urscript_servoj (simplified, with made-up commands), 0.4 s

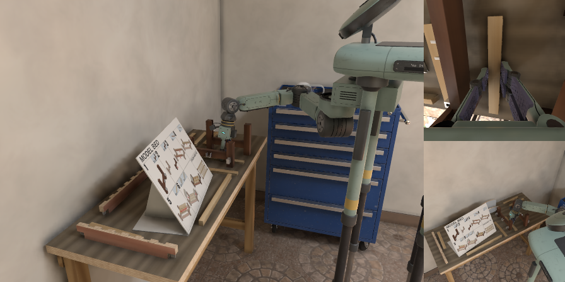R joints 56 94 -91 110 -83 77 41, 712 40 25, 6 19 -98, 22 -96 -18, 23. Torso joints 619. Base. Camera -53 1269 660, 52 -77 -36, -83 -55 -2
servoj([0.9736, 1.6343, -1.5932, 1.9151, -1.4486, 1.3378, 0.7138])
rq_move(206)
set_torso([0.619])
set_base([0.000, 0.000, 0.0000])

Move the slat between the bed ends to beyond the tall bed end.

servoj([0.9774, 1.6645, -1.5518, 1.9155, -1.4066, 1.3663, 0.7144])
rq_move(255)
set_base([0.000, 0.000, 0.0001])
